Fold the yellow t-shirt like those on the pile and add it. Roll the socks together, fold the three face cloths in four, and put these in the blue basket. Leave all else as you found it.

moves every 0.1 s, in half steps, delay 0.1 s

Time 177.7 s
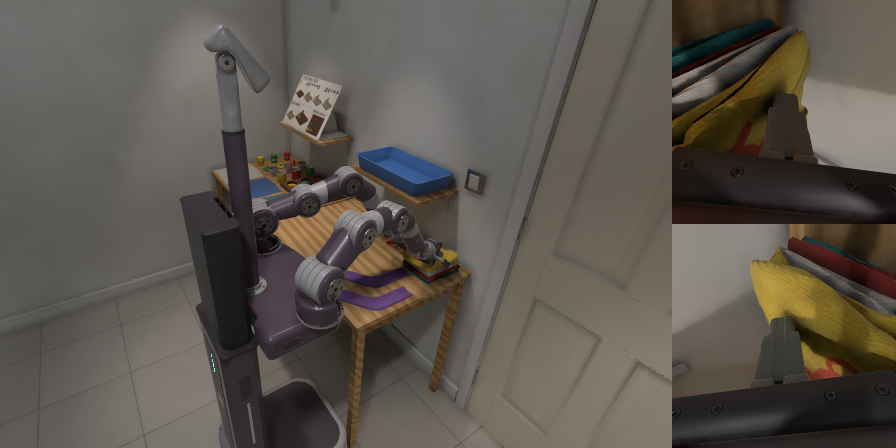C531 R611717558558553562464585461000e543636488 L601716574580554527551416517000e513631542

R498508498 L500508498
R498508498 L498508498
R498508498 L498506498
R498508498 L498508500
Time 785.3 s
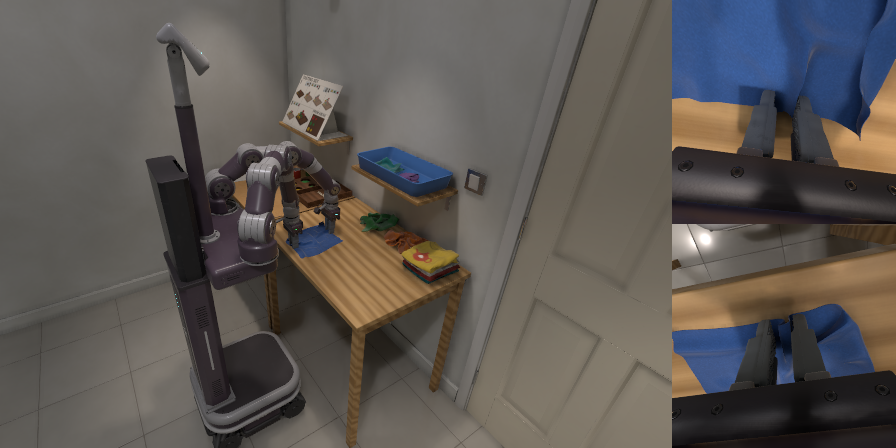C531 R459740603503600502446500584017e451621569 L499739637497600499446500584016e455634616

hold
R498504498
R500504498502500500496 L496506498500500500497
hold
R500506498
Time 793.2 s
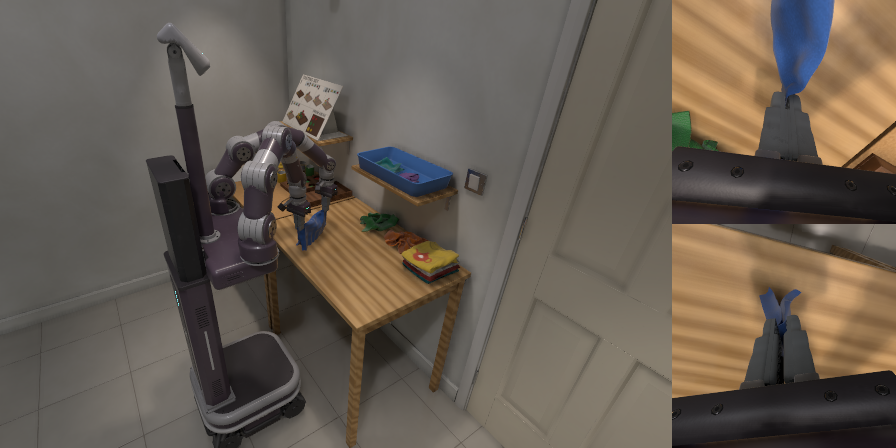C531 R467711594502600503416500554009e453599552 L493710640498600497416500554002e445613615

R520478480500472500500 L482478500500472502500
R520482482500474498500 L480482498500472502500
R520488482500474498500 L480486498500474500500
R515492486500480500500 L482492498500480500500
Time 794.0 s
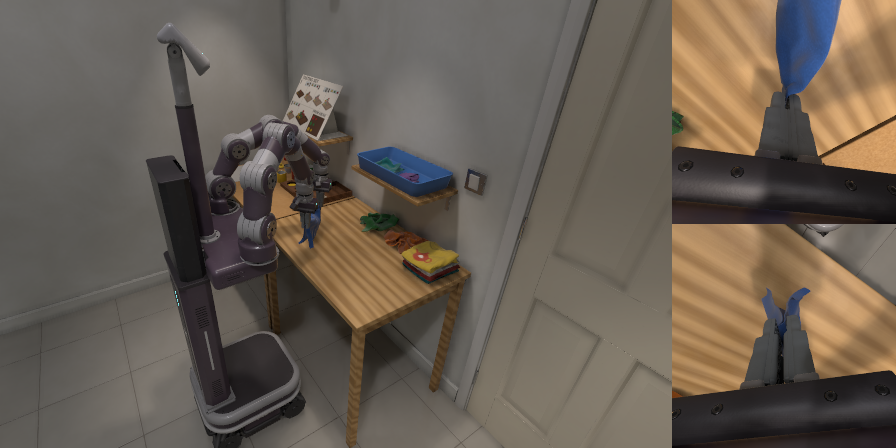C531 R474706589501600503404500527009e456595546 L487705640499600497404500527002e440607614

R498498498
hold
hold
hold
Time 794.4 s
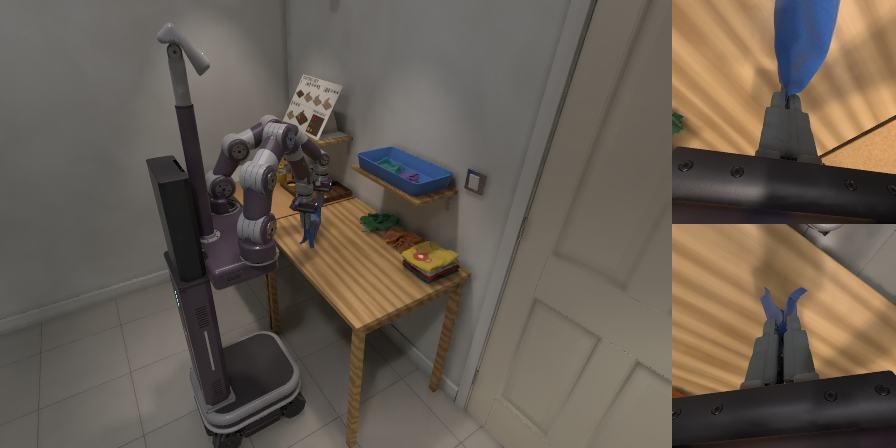C531 R474706589501600503404500527009e456595545 L487705640499600497404500527002e440607614

hold
hold
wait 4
R501498494500496500500 L494498497500494500500
R505498487500490500500 L485498493500490500500
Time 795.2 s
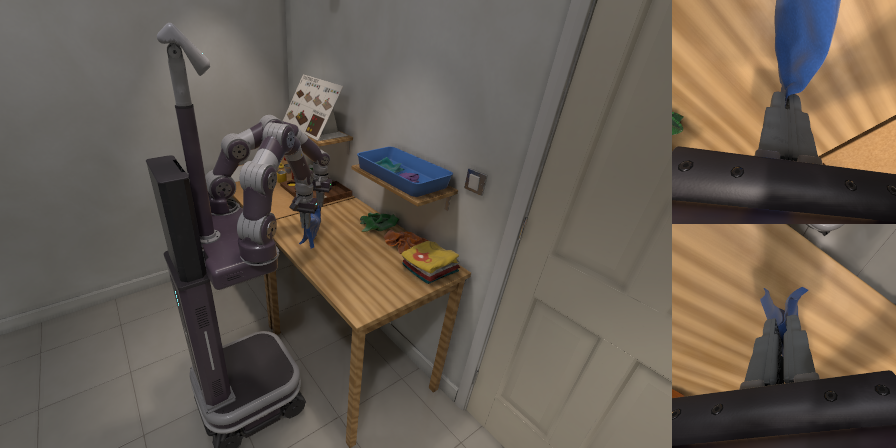C531 R474706589501600503404500527009e456595545 L487705640499600497404500527002e440607614

R508500481500482500500 L473498489500482500500
R512500475500476500500 L462498486500474500500
R512498475500472500500 L460498484500472500500
R512498477500472500500 L460498482500472500500
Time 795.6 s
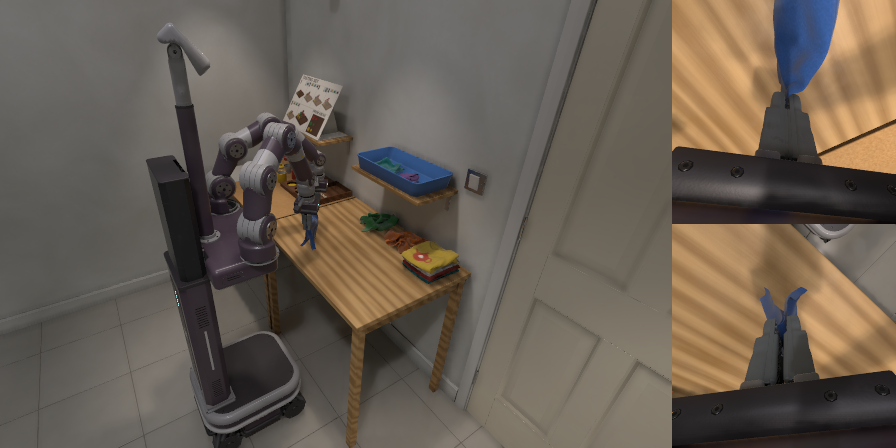C531 R475706585500600504401500514008e457594544 L482705638499600496401500514002e436604613

R512500479500472500500 L460498482500470500500
R510500479500472498500 L460498482500470502500
R508500483500472498500 L458498480500472502500
R509500485498472500500 L458500478500472502500
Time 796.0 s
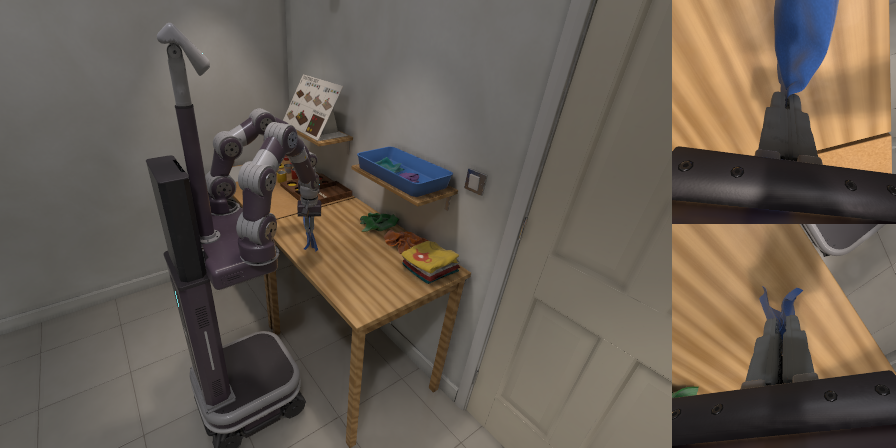C531 R478706581499600504400500492007e458594541 L474705634500600496400500492002e431600611

R507502485498474504500 L457500476498472504500
R507504487498474504500 L459502476499472506500
R507506489496472504500 L457504476499472506500
R505506489496472504500 L457506474497474506500
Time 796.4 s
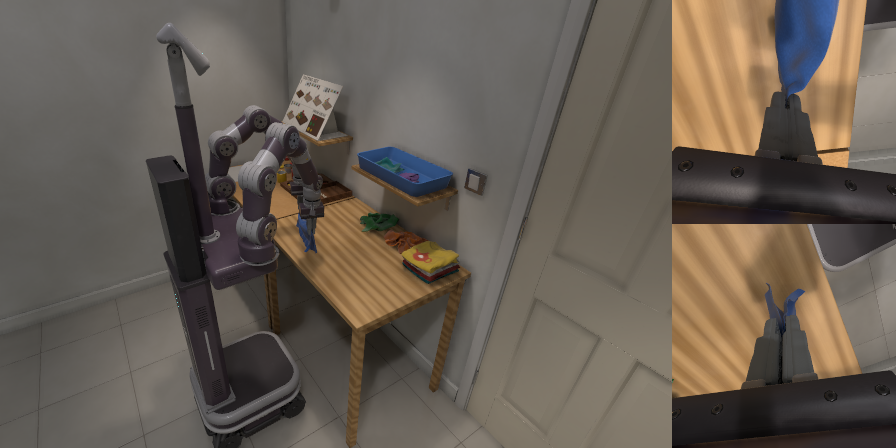C531 R480707578496600502404497471002e460594540 L465706629499600496404498471002e426596608

R503508492499472506500 L457508474497474506500
R503510492499474506500 L457508474497474506500
R504508496498480504500 L466506479499478506500
R502504498500486502500 L479504486498486504500
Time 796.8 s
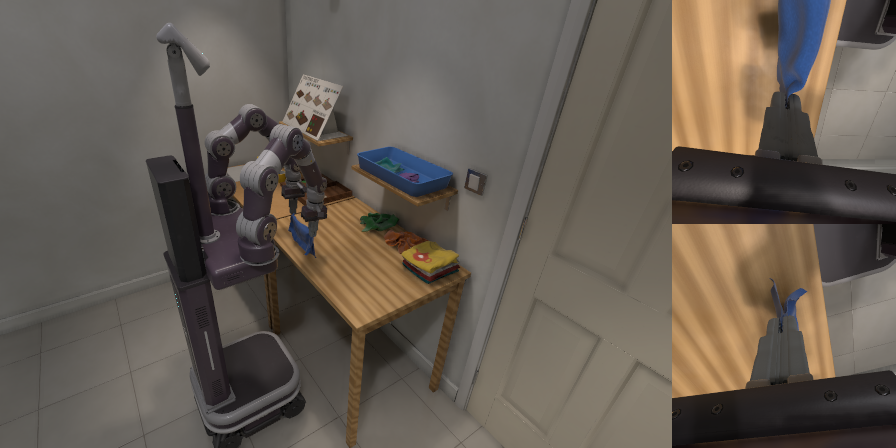C531 R481709576491600499413492452002e463596542 L456708624496600493412493452002e423595606

R504508502500494500500 L496508496
R511514507 L509516505500498500500
R523526514502500498500 L521526514502500498500
R532536519504500496500 L532536519504500496500
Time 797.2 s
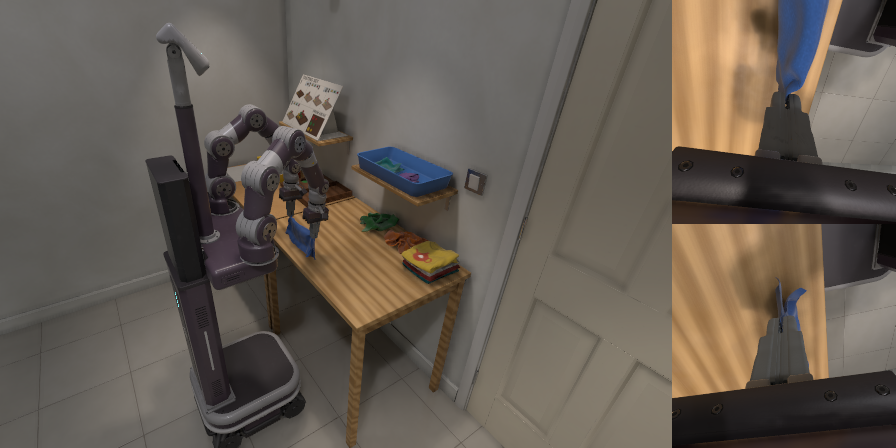C531 R482711577491600498416491447002e465598544 L454710623494600492416491447002e424596607

R534540521 L534540521
R534540523502500496500 L536540521502500496500
R536538522504500496500 L536538522504500496500
R536538522504500496500 L534538523504500496500
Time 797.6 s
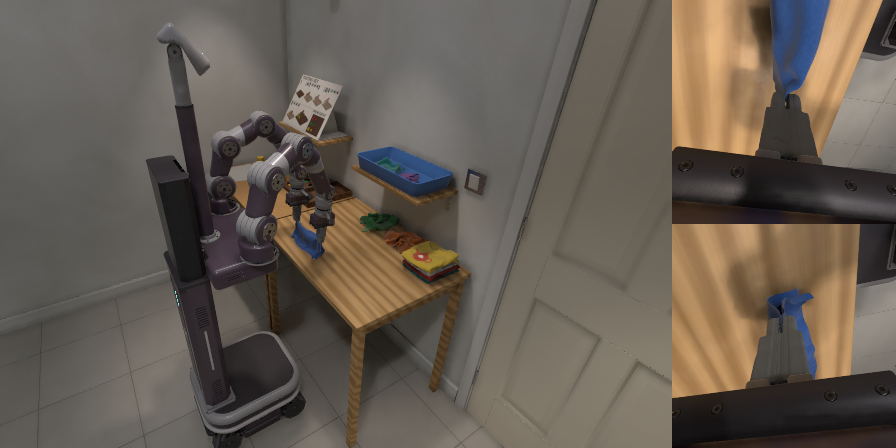C531 R490720582492600499416493447002e471606550 L462719628496600493416493447002e432603612

R536538522503500494500 L536538522504500496500
R536540522 L536540522503500494500
R536540522504500496500 L536540522
R536538522504500496500 L536538522504500496500
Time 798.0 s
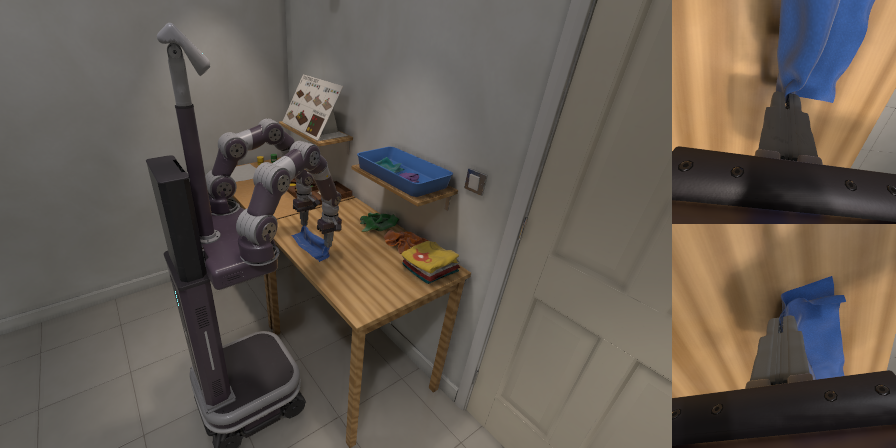C531 R498729587495600501416496446002e476614555 L470728633499600495416496446002e438612616

R539534524504500496500 L539532524504500496500
R539528526 L539526524
R530516521 L532518519
R521506512 L521508514
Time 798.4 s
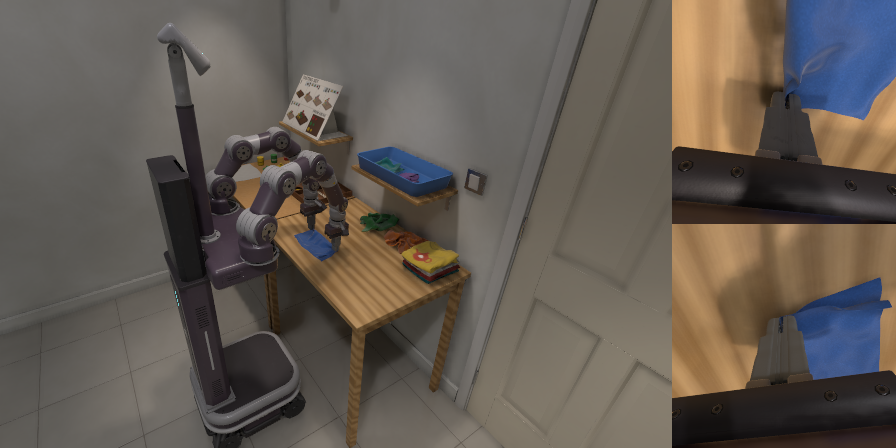C531 R507737593497600502416499446002e482624559 L478736639501600496416499446002e444621620

R511502505 L511500505
hold
L500498498502500498500
hold
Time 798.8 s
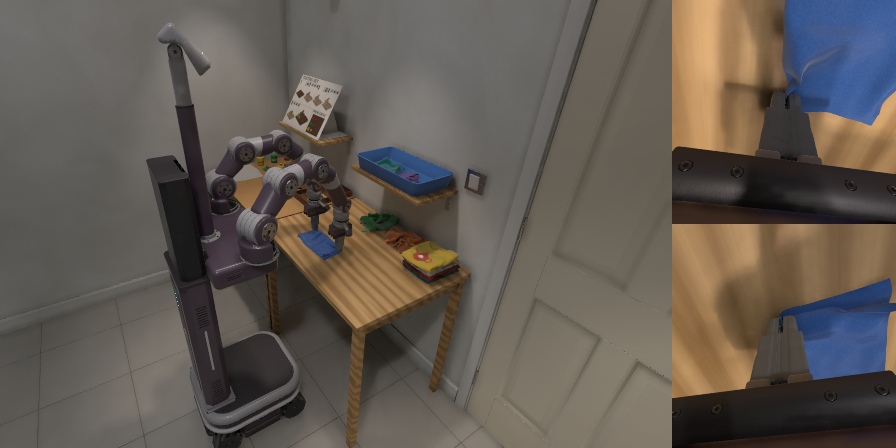C531 R509738594497600503416499446002e483626559 L481737640501600497416499446002e446623621

hold
hold
R508498503500500498520 L506498503500500500520
R515496509500500498522 L513498509500500498522
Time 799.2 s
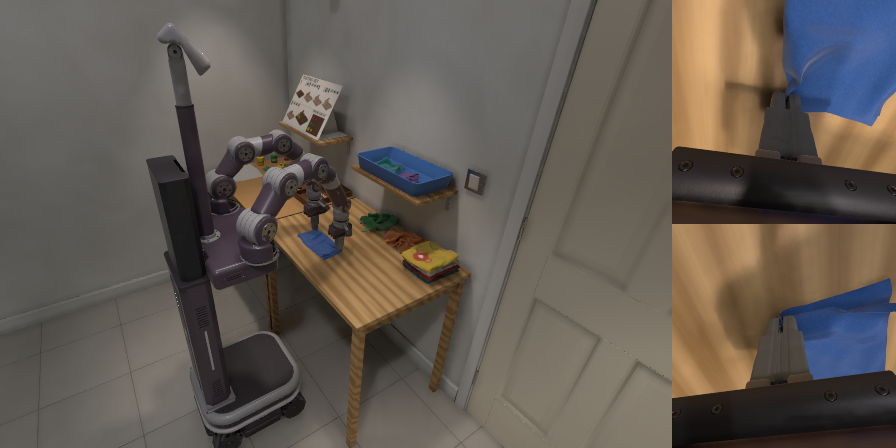C531 R510738594497600503416499446002e483626559 L481737641502600497416500446002e445623620

R511498507 L511500507
R506500503 L506500503500500500500
R509500505 L511498505
R515496509 L515496509
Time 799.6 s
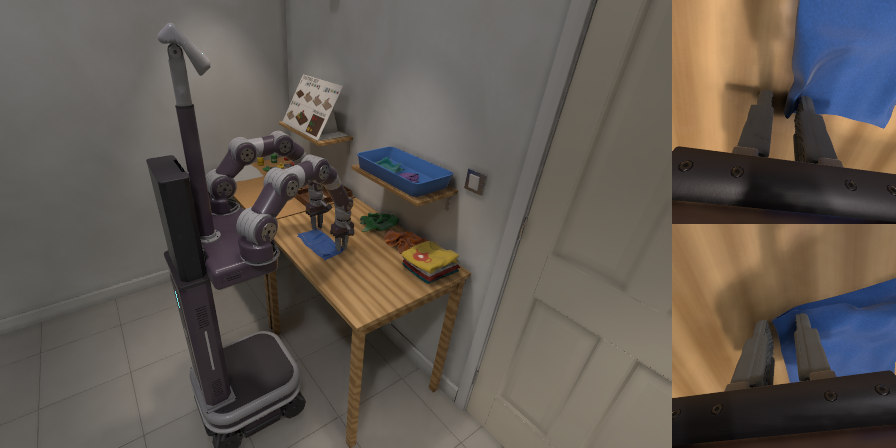C531 R512738596498600503416500446024e484627560 L484737642502600497416500446024e446625621

R517492510 L517494510
R515488509500502498505 L513490509500500500505
R506476503502504498500 L507476507
R498466498502508500504 L496464504500500500504
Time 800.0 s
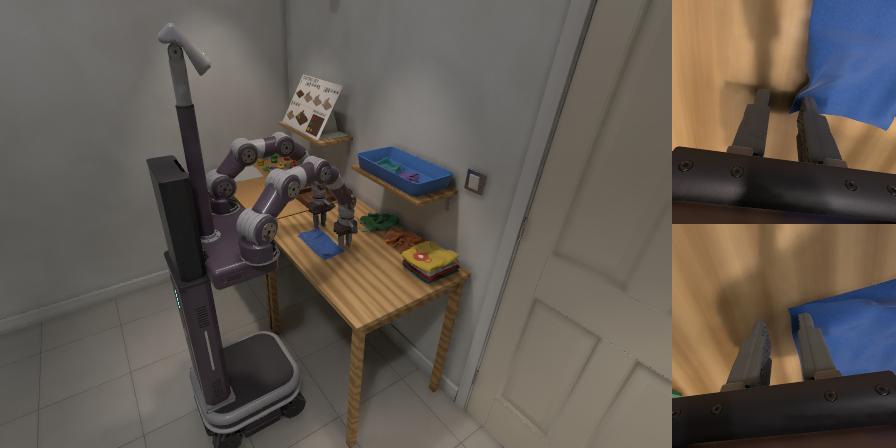C531 R516737598499600503415500447029e485629560 L487735645502600497416500446029e447626622

R495464494500518500500 L486454505500506500500
R493466495500524500503 L481450510502512500503
R493474495500528500500 L473456511502514500500
R491482493498530500503 L469464511500518500500
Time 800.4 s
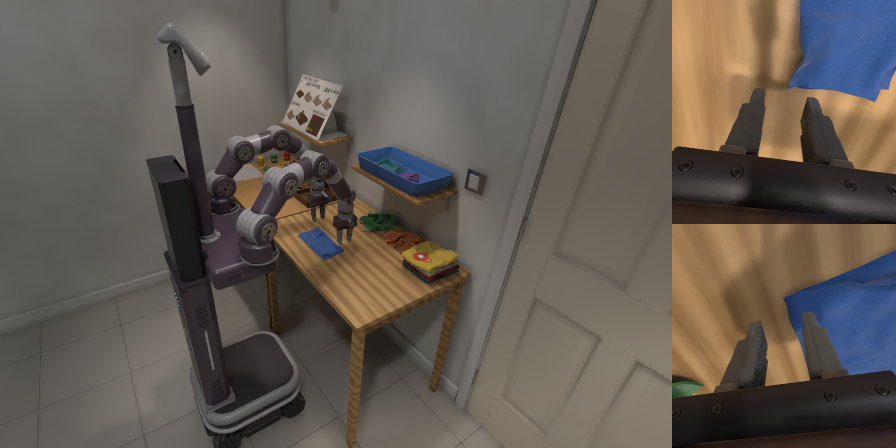C531 R515729598499600504408501460036e483623558 L484726647502600498413501451036e444619622

R491486493498530500500 L463468512500520502500
R491488493500530500500 L459472510502520502505
R489490491500530502500 L457476510502520502500
R489492491500530502505 L455478509502520502503
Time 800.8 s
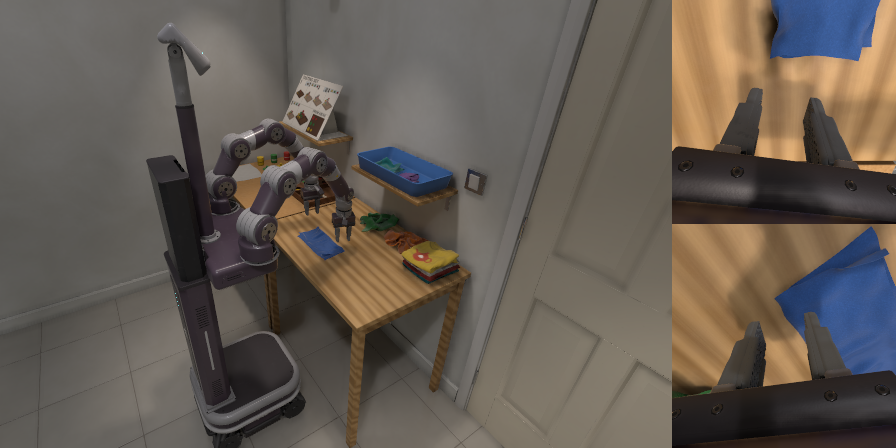C531 R513727596500600503402501482039e482620557 L476720649502600498406501465041e438612622

R489494493498530500500 L455480509500520502500
R489494491498530500500 L457482508500520502500
R489496491500530500500 L459482508502520502500
R489496491500530500504 L461484508502520500504
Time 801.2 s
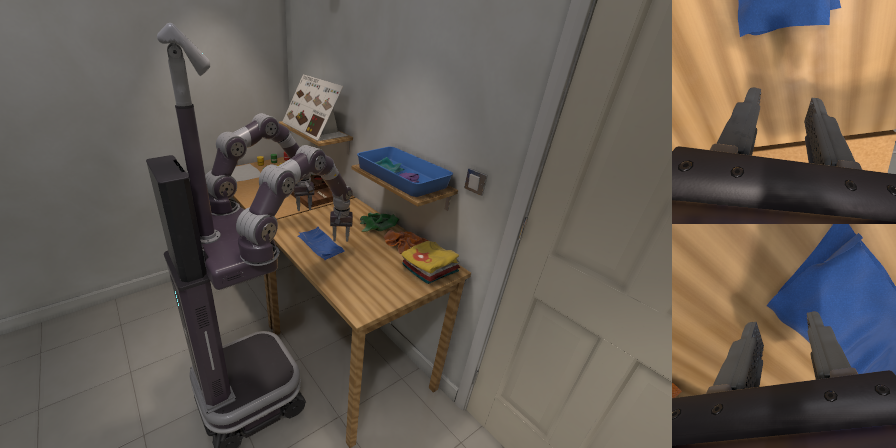C531 R511726595500600502400500505044e480618557 L467716652501600499402500480044e432607622

R489498491500530500500 L463484508502522500500
R489498493500528500500 L464484506500526502500
R487498493500528500500 L466484505500526502500
R487500493500530502503 L468486505500526500503
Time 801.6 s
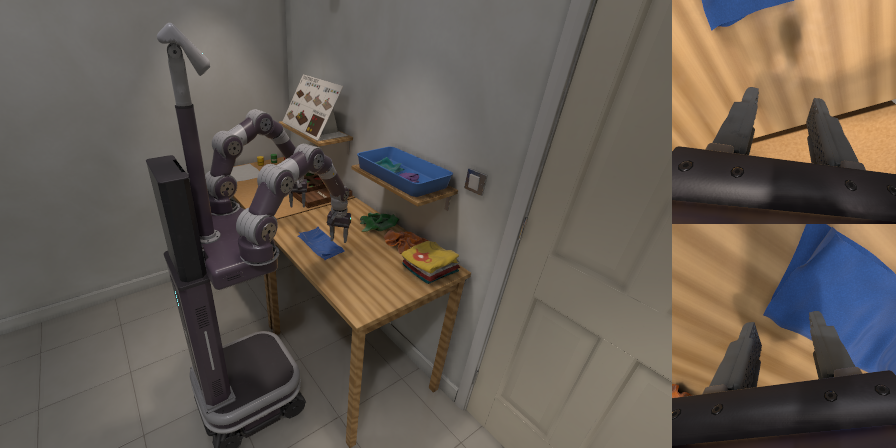C531 R509725594501600502404501527048e479616556 L459712653500600500400500498048e426603622

R487500495500530502500 L468486505500528500500
R487500495498530500500 L468486505500528502500
R485500493498530500500 L468488505500528502500
R485502493500530502503 L468488503500528500503
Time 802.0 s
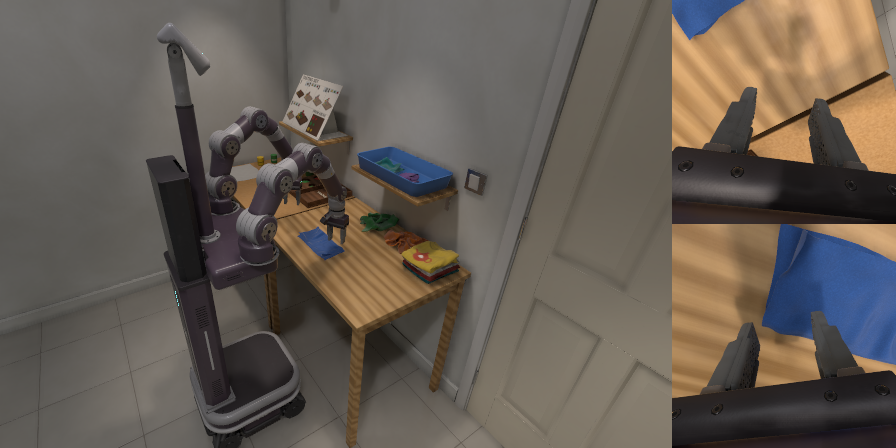C531 R506726593501600501413501549051e478616556 L452710655500600500402500519051e422600621

R485502495500530502500 L470488503500528500500
R483502496500530500500 L472488503500528500500
R483504496500530500500 L472490503500528500500
R483504496500528500504 L472492501500528500503
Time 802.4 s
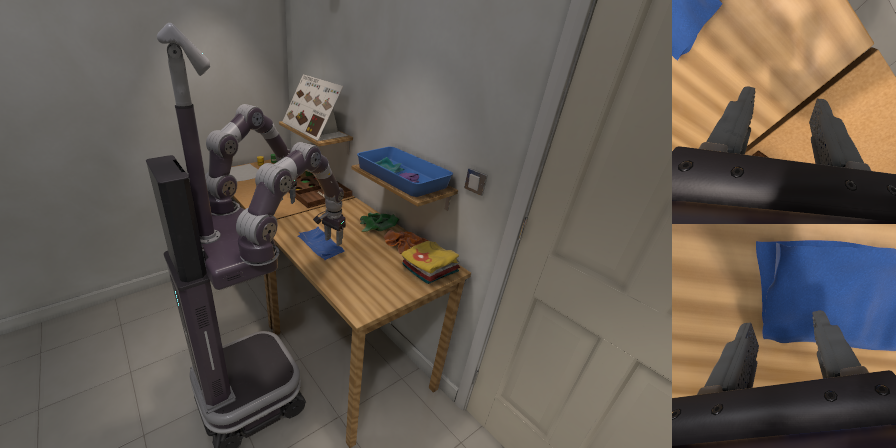C531 R503727592501600500427500568054e476615556 L445708656501600499408501540054e417598621

R483506496500528500500 L472494501500528502500
R484506498500528500500 L474494501502526502500
R488506497500522502500 L480494500502520500500
R492504497500514502500 L488496499500514500500
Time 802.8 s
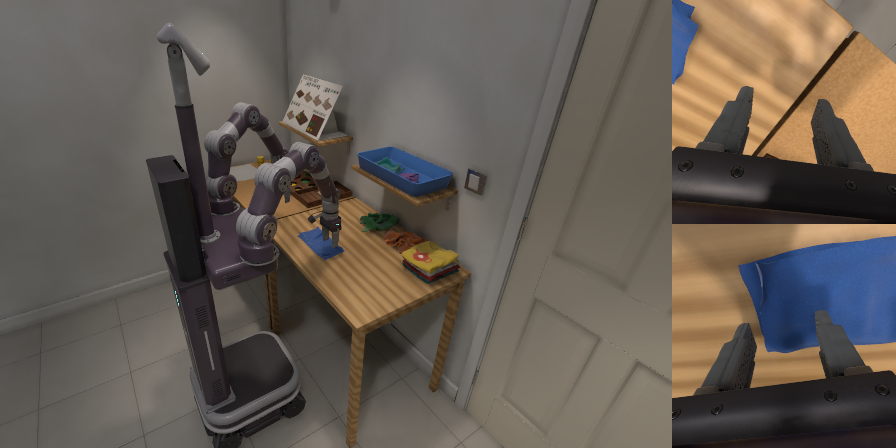C531 R499728592501600500443501582058e475615557 L440707657500600500418500558057e414596620

R496502496500508500500 L494498499
hold
hold
hold
R506506495
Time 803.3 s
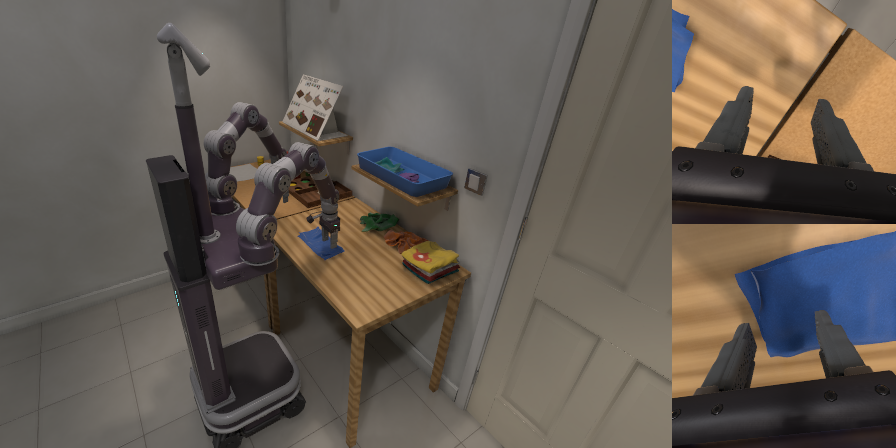C531 R499729592501600500447501585058e475615558 L439707657500600500421500561057e413596620

R509516491498498498500
R511530491496498498500
R511540491496500496500
R505536493
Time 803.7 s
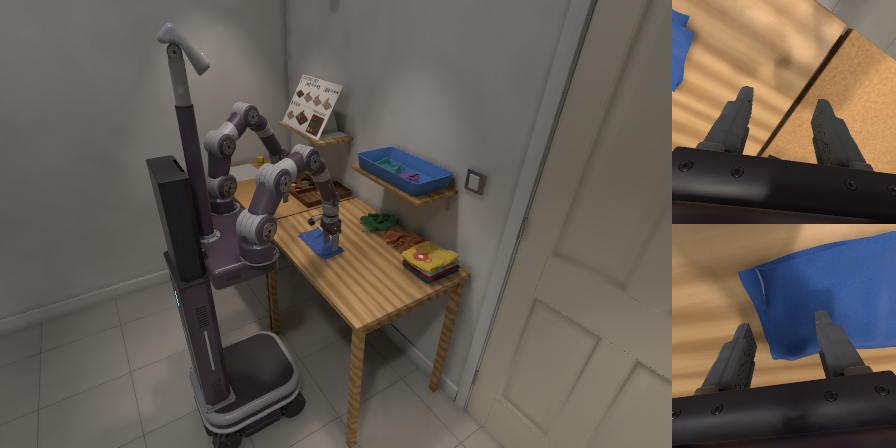C531 R500733590501600498446502584058e476619559 L439707657500600500421500561057e413596620

R502524498
R500510498500498500500
hold
hold
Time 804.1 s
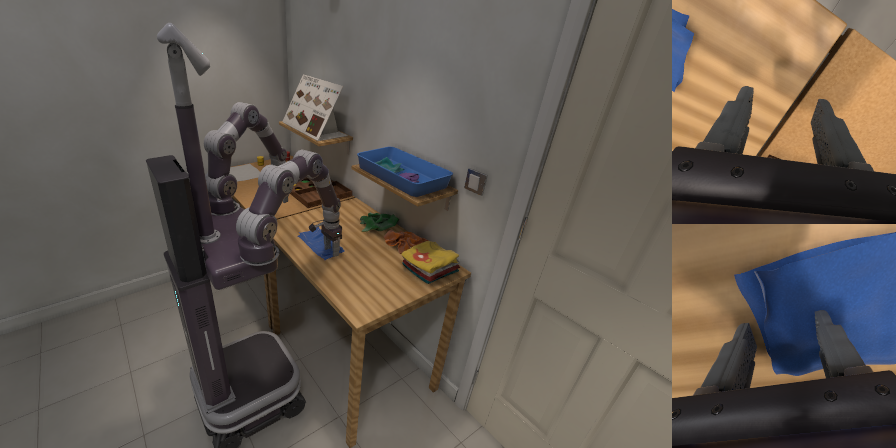C531 R501739590502600496446504584058e478623561 L439707657500600500421500561057e413596620

hold
R498502498
R498504498
R500504498
R500504498
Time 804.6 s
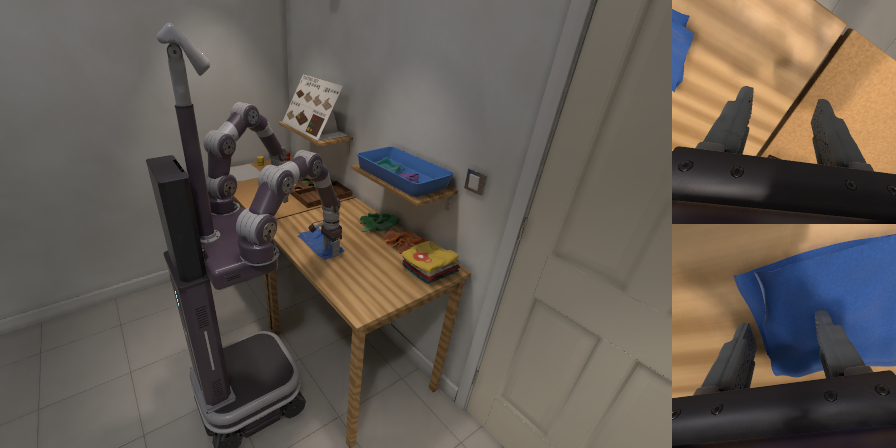C531 R501739590502600497446504584058e478624561 L439707657500600500421500561057e413596620

R500506498
R500508496
R500506496
hold
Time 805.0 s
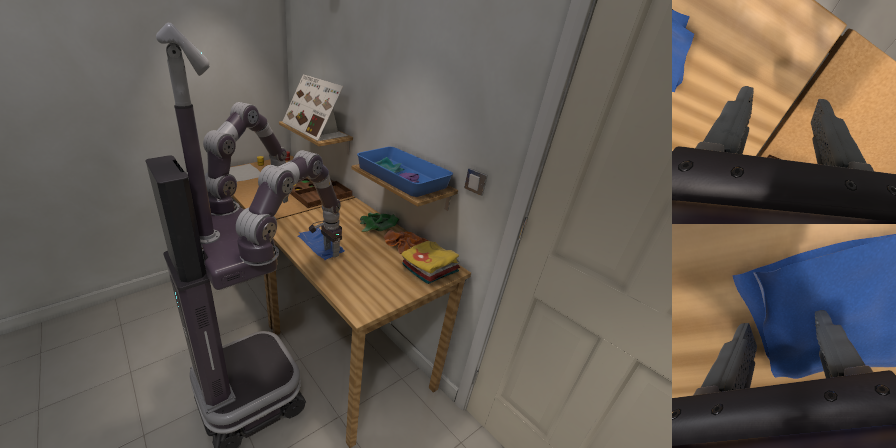C531 R501740590502600497445503584058e478624561 L438707657500600500421500561057e413596620

R498504498
R496504502
R496504504
R494506503
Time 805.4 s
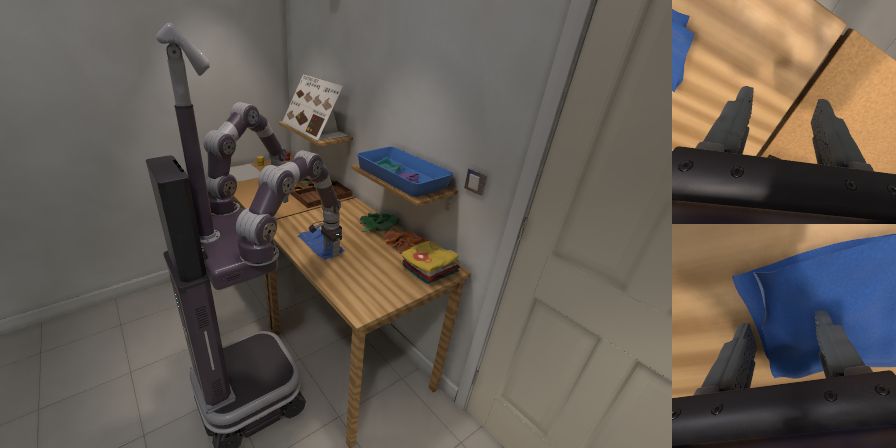C531 R501740591502600497446503584058e478624561 L439707657500600500421500561057e413596620

R494506503
R494504503
R494504503
R494506503
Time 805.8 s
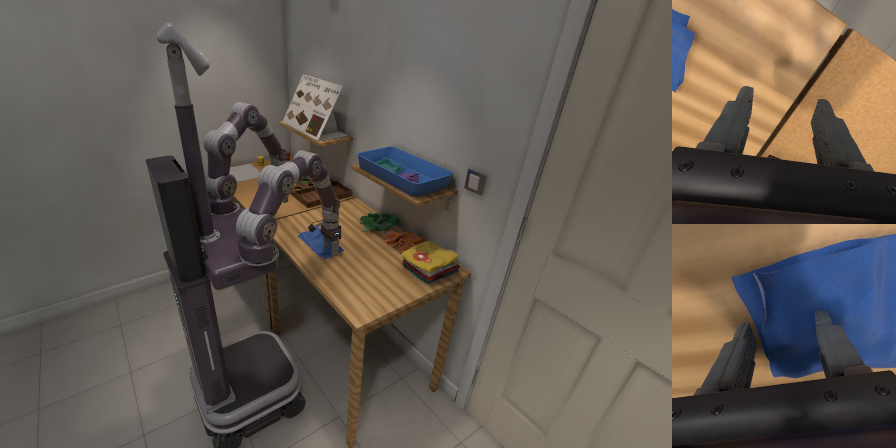C531 R500740592502600497446503584058e477624562 L439707657500600500421500561057e413596620

R494504503502502500500
R496504500504502502500
R498504498504500504500
R498504498504500504500
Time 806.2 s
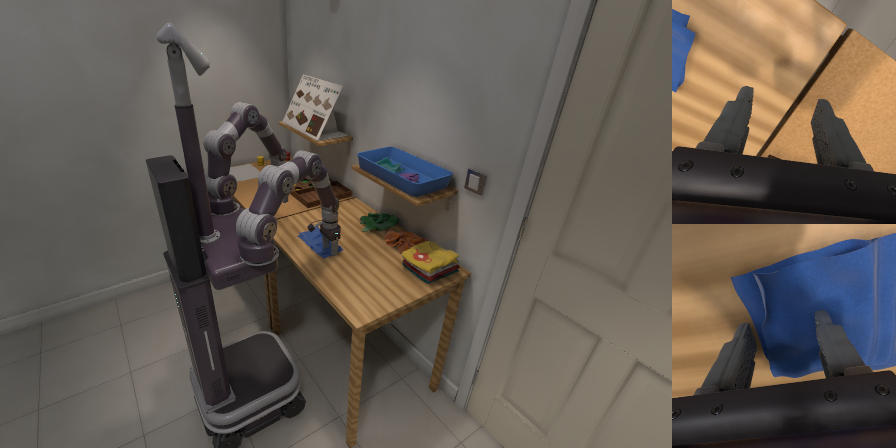C531 R500740593501600499446501584058e477624562 L439707657500600500421500561057e413596620

hold
hold
R498504498500500500500
hold
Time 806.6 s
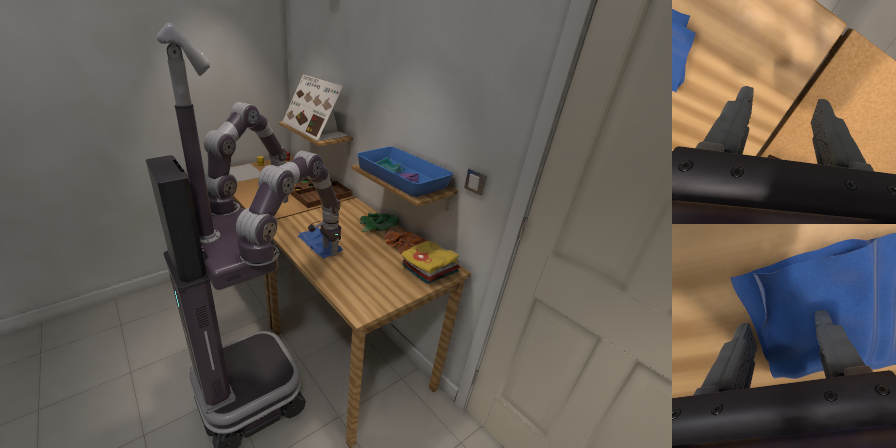C531 R499740593499600501446498584058e478624561 L439707657500600500421500561057e413596620

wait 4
R498506496
R498506498
hold
R498506498500500500496
R498504500
R496504500500500500496 L500498500
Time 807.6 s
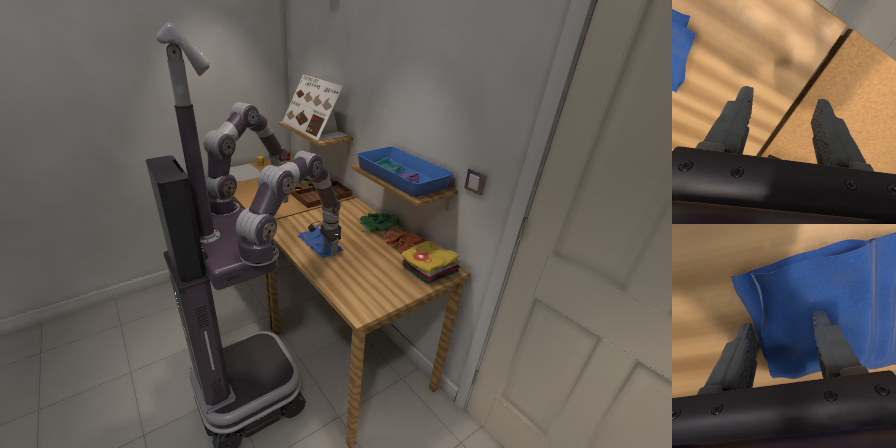C531 R499740593499600501446498584055e478624561 L439707657500600500421500561057e413596620

R496506500
hold
hold
R496504498500500500496
hold
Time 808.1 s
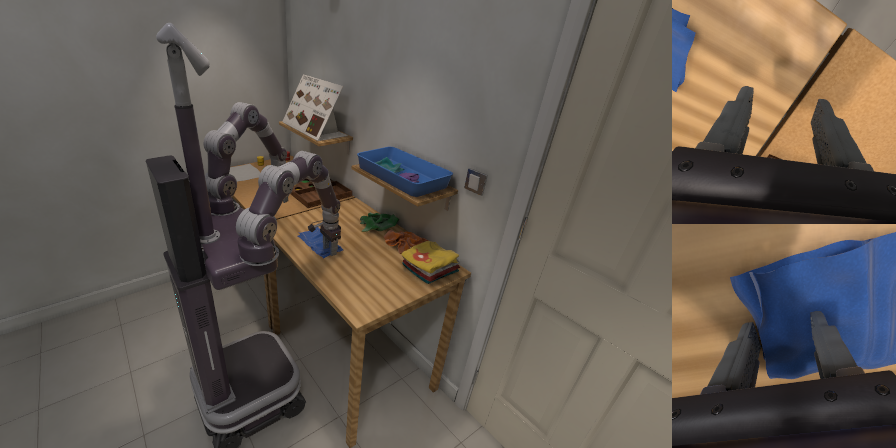C531 R499740593499600501446498584051e478625561 L439706657500600500421500561057e413596620

R498506498
hold
R496506498500500500497
R496504500
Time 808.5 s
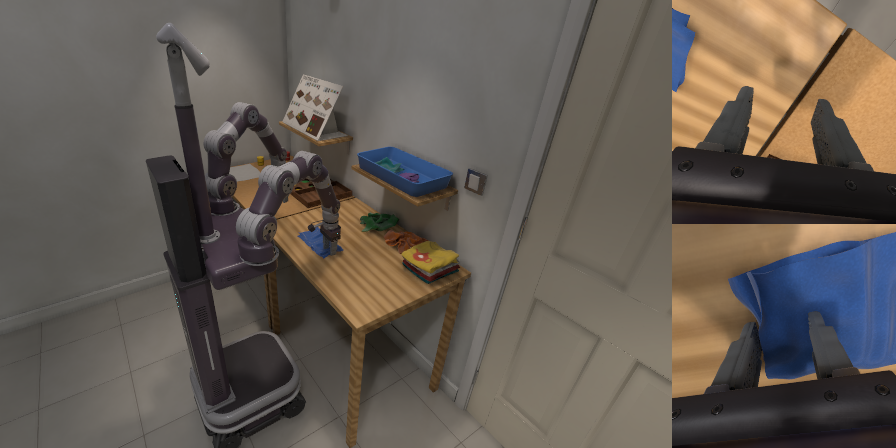C531 R499740594499600502446498584047e478625561 L439706657500600500421500561057e413596620

hold
R498506498
R498506498500500500496
hold
